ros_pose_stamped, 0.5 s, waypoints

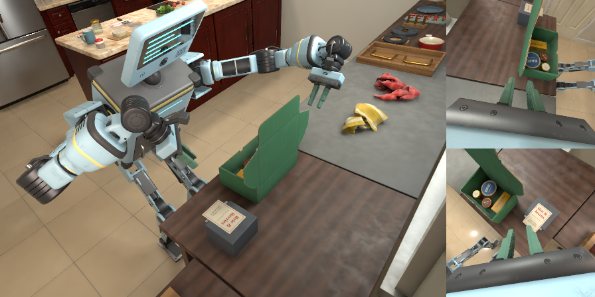R 530 -183 268, 29 41 -86, 80 -60 -1, 24. L 635 328 220, 0 -67 -74, -100 0 0, 24. Base. Camera 1038 -546 803, -56 53 -64, 75 66 -10
right_pose: {position: {x: 0.5303, y: -0.1835, z: 0.2679}, orientation: {x: -0.864, y: -0.431, z: -0.230, w: 0.122}}
right_gripper: {position: 0.0243}
left_pose: {position: {x: 0.6353, y: 0.3282, z: 0.2201}, orientation: {x: 0.660, y: -0.660, z: 0.252, w: 0.254}}
left_gripper: {position: 0.0240}
base: {forward: 0.0000, left: 0.0000, turn_left: 0.000}

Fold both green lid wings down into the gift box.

right_pose: {position: {x: 0.6161, y: -0.1419, z: 0.2306}, orientation: {x: -0.712, y: -0.617, z: -0.248, w: 0.228}}
left_pose: {position: {x: 0.6361, y: 0.3287, z: 0.2194}, orientation: {x: 0.660, y: -0.660, z: 0.251, w: 0.255}}
base: {forward: 0.0001, left: 0.0002, turn_left: 0.000}
